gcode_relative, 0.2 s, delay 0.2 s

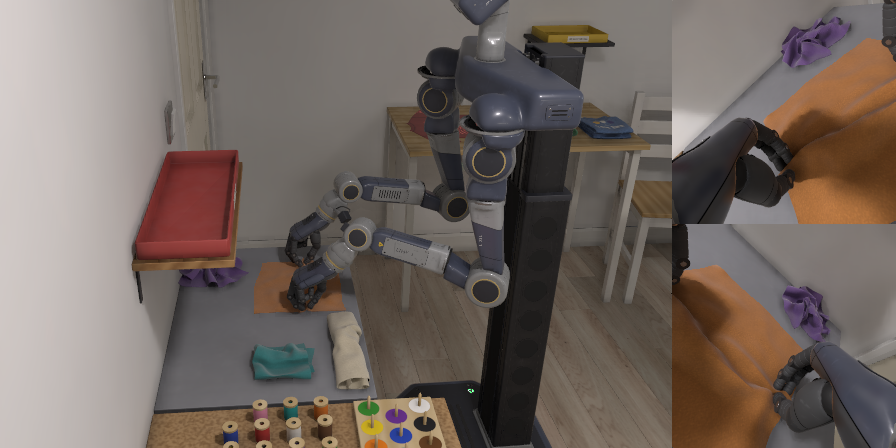R 444 -133 13, 4 1 -100, 99 10 4, 2, tips 16 41 121, 23 57 123, 6 59 123, -9 40 61, -21 40 55. L 447 80 13, 5 -1 -100, -99 11 -5, 5, tips 16 -41 122, 23 -62 124, 6 -59 124, -10 -40 60, -21 -40 54. Base. Camera 524 1514 942, -9 -89 -44, -100 10 0

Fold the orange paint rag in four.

T1 G91 G1 X0.0 Y0.0 Z0.0 A0.0 B0.0 C0.0 S0.0
T1 M100 (index) 0.0 -1.5 0.2
T1 M100 (middle) 0.0 -1.2 0.5
T1 M100 (ring) -0.5 0.5 -1.1
T1 M100 (little) -0.2 0.7 -1.3
T2 G91 G1 X0.0 Y0.0 Z0.0 A0.0 B0.0 C0.0 S11.4
T2 M100 (thumb) 0.4 -2.6 0.0
T2 M100 (index) 0.1 -1.5 0.2
T2 M100 (middle) 0.0 0.9 -0.2
T2 M100 (ring) 0.1 0.1 3.6
T2 M100 (little) -0.2 0.6 3.2
